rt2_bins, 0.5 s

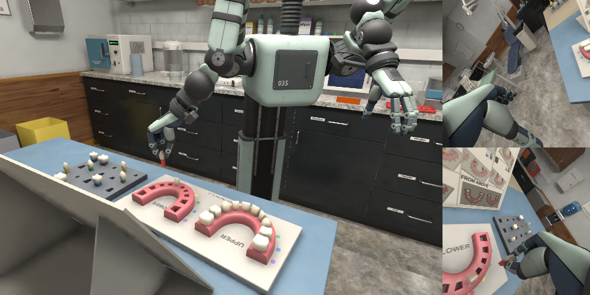R 308 -433 116, 0 -1 -100, -30 -95 1, 1, tips 14 30 104, 14 50 106, 6 38 52, -8 36 46. L 472 46 230, 0 0 -100, -100 0 0, 81, tips 13 10 103, 18 -89 104, 3 -89 105, -11 -90 102. Base. Camera 933 -408 395, -90 19 -39, 20 98 2

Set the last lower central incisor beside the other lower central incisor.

0 143 144 128 127 128 202 255 128 128 128 128 128 128 128 128 128 128 128 128 128 128 128 128 128 128 0 128 128 128 128 128 128 128 128 128 128 128 128 128 128 128
